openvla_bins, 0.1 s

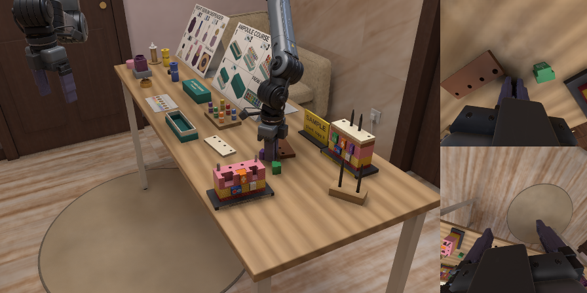R -420 -137 994, 5 86 51, -84 -24 48, 94. L 158 30 1190, 5 86 52, -52 46 -72, 13. Base. Camera 1481, -5 -86 -51

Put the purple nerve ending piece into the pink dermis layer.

128 128 128 128 128 128 255 127 122 122 128 130 130 15 128 128 128
